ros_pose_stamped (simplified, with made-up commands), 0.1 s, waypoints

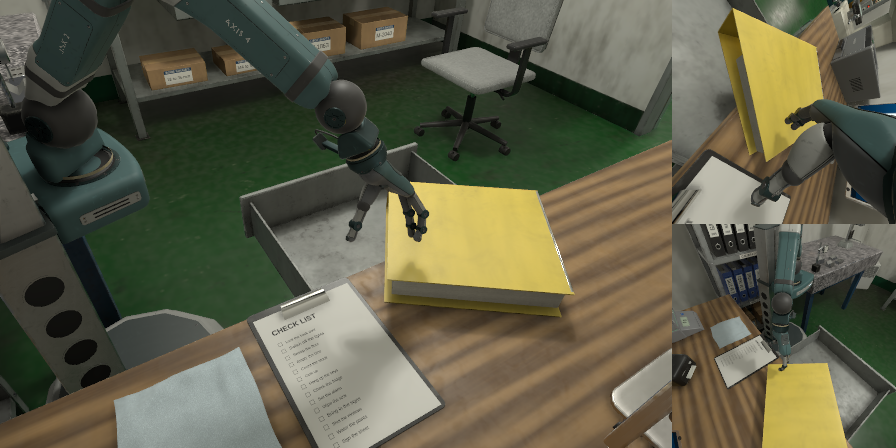R 357 -509 301, -34 -21 -92, 88 -42 -23, 96, tips 15 -15 122, 22 108 123, 4 109 124. Camera -123 -858 826, 55 53 -65, 71 -71 2
pose: {position: {x: 0.3571, y: -0.5085, z: 0.3010}, orientation: {x: -0.817, y: -0.539, z: 0.204, w: 0.005}}
gripper: {position: 0.0960}
thumb: {thumb_x: 0.0149, thumb_y: -0.0152, thumb_z: 0.1218}
index: {index_x: 0.0215, index_y: 0.1084, index_z: 0.1228}
middle: {middle_x: 0.0041, middle_y: 0.1091, middle_z: 0.1238}

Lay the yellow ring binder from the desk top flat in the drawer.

pose: {position: {x: 0.3834, y: -0.4817, z: 0.3091}, orientation: {x: -0.709, y: -0.651, z: 0.270, w: -0.034}}
thumb: {thumb_x: 0.0149, thumb_y: -0.0153, thumb_z: 0.1218}
index: {index_x: 0.0216, index_y: 0.1087, index_z: 0.1227}
middle: {middle_x: 0.0041, middle_y: 0.1093, middle_z: 0.1240}
